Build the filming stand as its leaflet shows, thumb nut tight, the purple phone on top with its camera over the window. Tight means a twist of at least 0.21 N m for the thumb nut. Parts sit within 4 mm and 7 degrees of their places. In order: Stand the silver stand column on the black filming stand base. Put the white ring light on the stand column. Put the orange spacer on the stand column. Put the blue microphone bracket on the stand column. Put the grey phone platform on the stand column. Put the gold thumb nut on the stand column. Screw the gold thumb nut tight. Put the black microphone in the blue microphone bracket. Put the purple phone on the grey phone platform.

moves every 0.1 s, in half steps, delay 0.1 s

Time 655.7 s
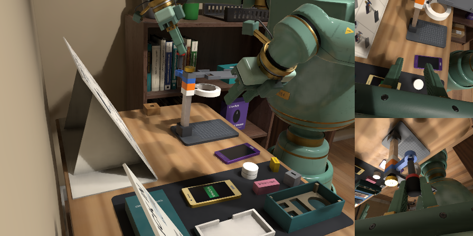C525 R508549466547588494509502600023e502510539 L538562405472577557590501543040e620525348

hold
R500500500
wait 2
R501500502
R503502501
R503506503498502501500
R503510503
R501512502
R500510500
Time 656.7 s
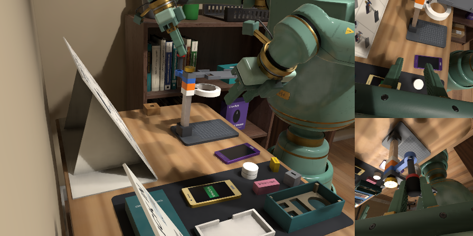C525 R509551467547588493509503600023e502512540 L538562405472577557590501543040e620525348

R500510500501500502500
R500510500
R501510502
R501510502
R500510500
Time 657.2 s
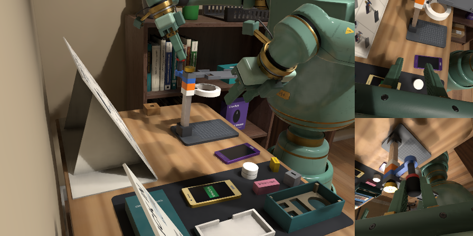C525 R509554467546589493509502600023e502513540 L538562405472577557590501543040e620525348

R500510500
R502510499
R500510500
R500510500
R501510502
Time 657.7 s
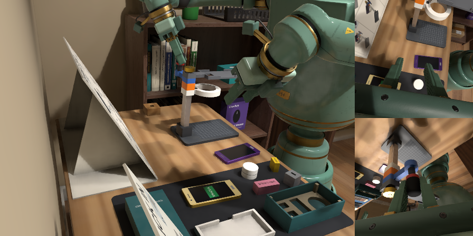C525 R508557467546588494509502600023e502515540 L538562405472577557590501543040e620525348

R501510502
R500510500
R500510500
R502510499
R500510500
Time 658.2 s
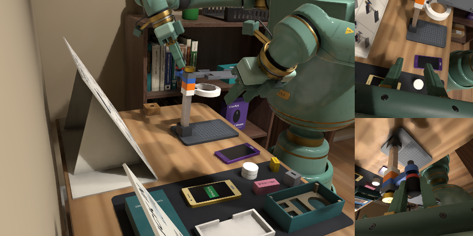C525 R508560467546588493509502600023e503516540 L538562405472577557590501543040e620525348

R500508500
R501504502
R503502501
hold
hold
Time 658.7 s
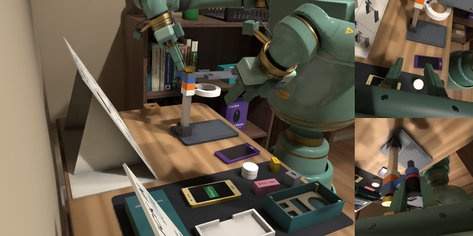C525 R508561467546588493510503600023e503517540 L538562405472577557590501543040e620525348

R500502500500500500514 L505508507497510499503
R500500500500500500513 L509518516492522497508
R494490501 L515530524487536495500
R486474504 L517540530484546494515
R476458515 L521546532481554497500
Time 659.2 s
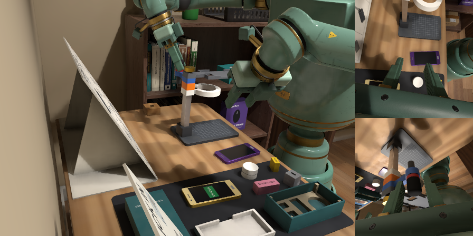C525 R507559467546588493509503600036e502515539 L541568409488582556598500520040e613527350

R465448530 L523550533478560499522
R453454553 L523552533476562500500
R447470573 L519552533477560501507
R445484583 L519552533478560505500
R445494585 L518550531479562507507
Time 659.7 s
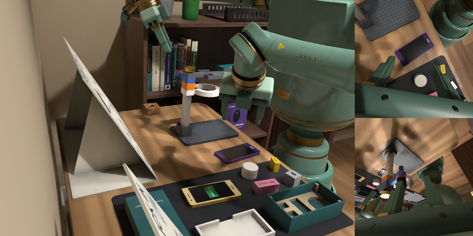C525 R494550482546588493510503599036e503507549 L546582418514592537593500464069e597532357

R447500582 L518550531481562511500
R450500576 L514550531481560512505
R464500557 L513548529484556514500
R478498534 L509542526486552513503
R491498515 L509532520490540511500
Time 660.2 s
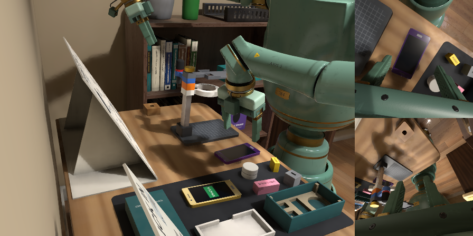C525 R483550498546588493510503599036e505503556 L549595425518597512562498421084e588539366

L506522515495528509500
L503510507498514505500
hold
hold
hold
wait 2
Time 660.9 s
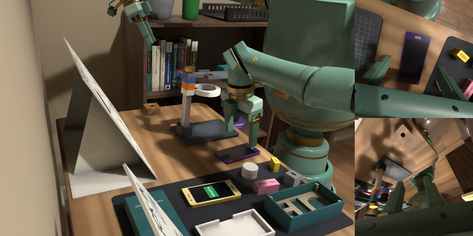C525 R483550499546588493510503599036e506503557 L550598427516598508551498414084e587541368

R502500499
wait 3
L500514500
L500530500
L503542501501500502500
L502544499
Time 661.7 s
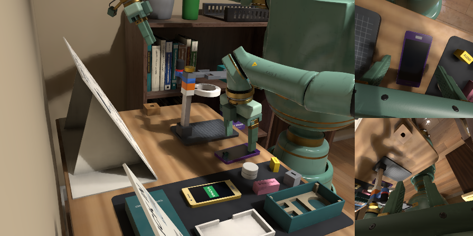C525 R483550499546588493510503599036e505503556 L550604427516598508551499414084e588544370

L502540499
L500530500
R500498500 L500518500
hold
hold
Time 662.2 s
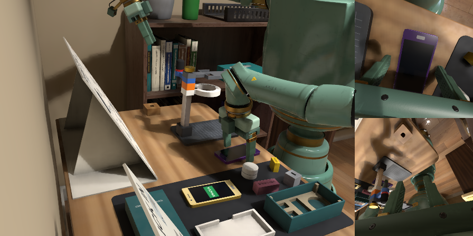C525 R483550499546588493510503599036e505503556 L550610427515599508551499414084e590548371

L500500500500500500462
hold
hold
hold
L501498502
L501486502
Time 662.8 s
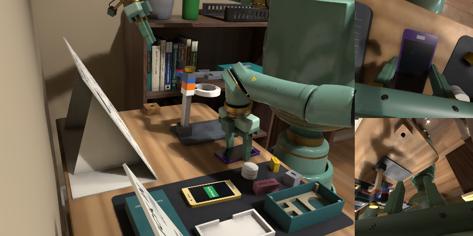C525 R483550498546588493510503599036e505503556 L550610427515599508551499414057e590548371

L501470502
L500450504
L497432512
L494414520500502500500
L492404527
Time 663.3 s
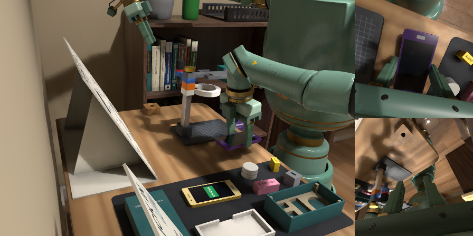C525 R483550498546588493510503599036e505503556 L549596430515599508551499414057e585539369

L492398532498502501500
L492398532498504501500e454432514
L492398532
L491400534500504500500
L487406545500504500500
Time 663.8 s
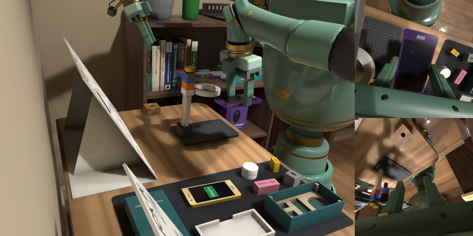C525 R483550498546588493510503600036e505503556 L546569438513599507548499412057e574520372

L483418560498506501500
L479446572498506501500
L477472578499508503500
L482492563
L488500542501504502500
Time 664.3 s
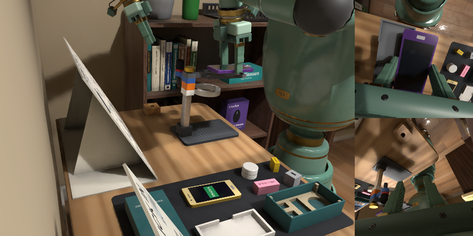C525 R483550499546588493510503600036e505503556 L540557455513599504543498410057e562509388

L495502519
hold
hold
hold
hold
L500500504
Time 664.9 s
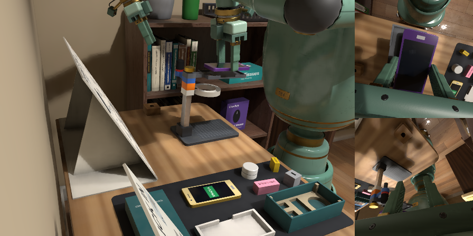C525 R483550499546588493510503599036e505503556 L539557458513599505542499409057e561509390

L499500507501500497500
L498502510502500495500
L498502510504500494500
L498502510502500495500
L499502512502500495500
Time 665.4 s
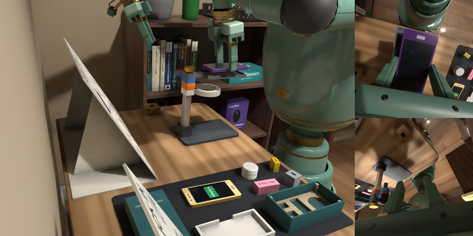C525 R483550499546588493510503599036e505503556 L539558460517598506542499409057e560510392

L499502512502500495500
L498502510502500495500
L497504508502500495500
L499506507503500497500
L500506504
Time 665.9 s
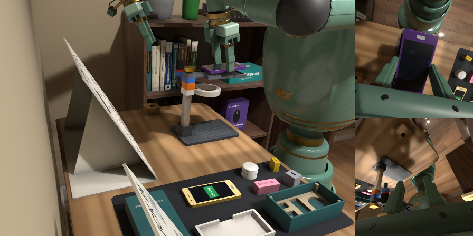C525 R483550499546588493510503599036e505503556 L538560463521597508542498409057e559512395

L501508502e501516502
L497508499
L494506496497500503500
L495506498495500509500
L500506500495500513500
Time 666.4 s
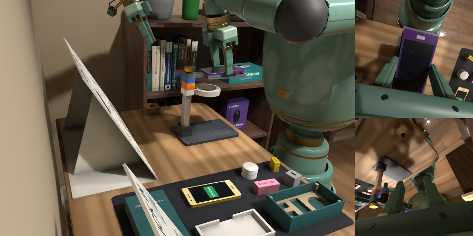C525 R483550499546588493510503599036e505503556 L537562462519598507542498409057e559514395

L503508501497500512500
L502508499497500508500
L502504499497500503500
hold
hold
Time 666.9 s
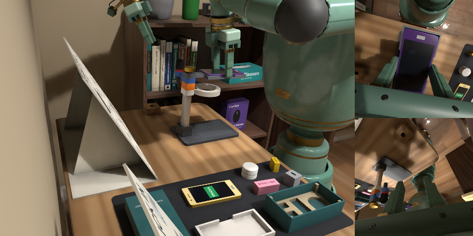C525 R483550499546588493510503599036e505503556 L537563462512599504542499409057e559514395

hold
L502500499500500500514
L503502501500500500513
hold
hold
L500490500
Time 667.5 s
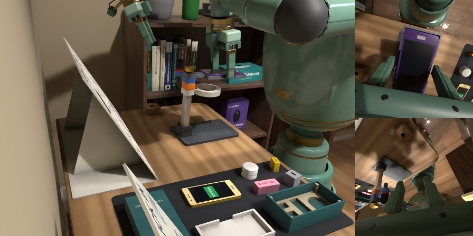C525 R483550499546588493510503599036e505503556 L537564462512599504542499409070e559515395

L497474499
L497452499
L497428499
L497410499
L500400500
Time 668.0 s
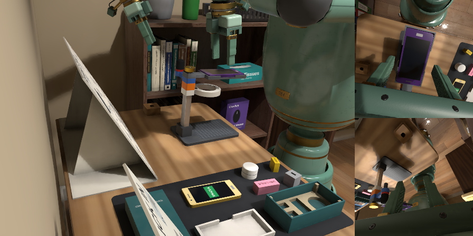C525 R483550499546588493510503599036e505503556 L536549462512599504542499409070e559503395

L502412499
L502438499
L500466500
L501486502
hold
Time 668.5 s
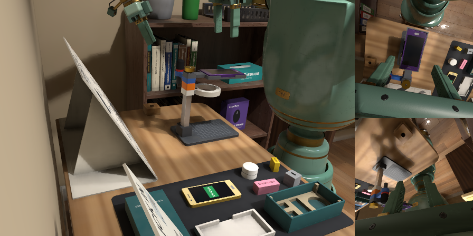C525 R483550499546588493510503599036e505503556 L536534462512599504542499409070e560491396

hold
hold
hold
hold
hold
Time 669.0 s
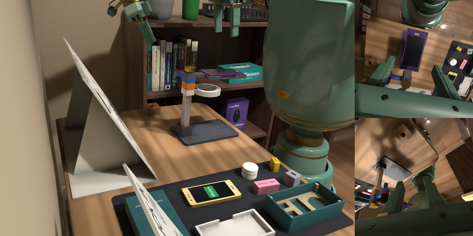C525 R483550499546588493510503599036e505503556 L536534462512599504542499409070e560491396

hold
hold
hold
hold
hold
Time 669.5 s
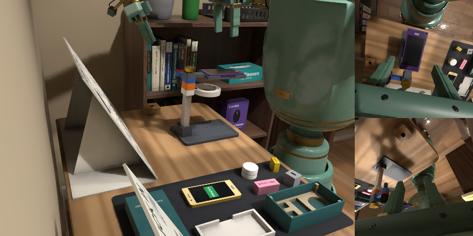C525 R483550499546588493510503599036e505503556 L536534462512599504542499409070e560491396

done
